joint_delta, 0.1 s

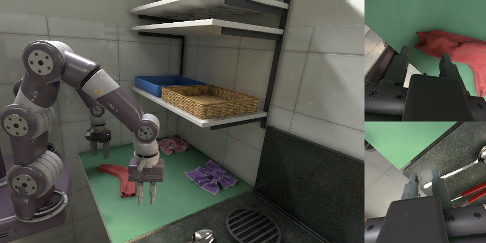R joints 30 2 13 118 0 47 -91, 321 -339 982, 0 0 -100, 88 -48 0, 24. L joints -14 2 16 135 0 28 54, 295 129 913, -1 0 -100, 64 -77 0, 54. Torso joints 636. Base. Camera 100 -836 1415, 53 79 -33, 84 -54 6

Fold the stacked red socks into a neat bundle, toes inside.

R498501500499496499504500 L499502502500498497500500 B500500500
